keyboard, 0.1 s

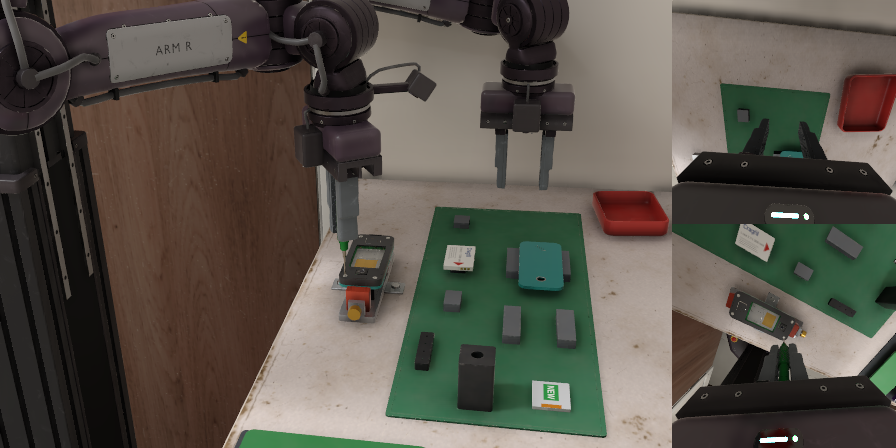R -7 395 841, 0 100 0, 34 0 -94, 13. L 224 431 1039, 0 100 0, 98 0 -20, 42. Base. Camera 496, -2 42 91, 100 4 0

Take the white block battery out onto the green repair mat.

R> x13
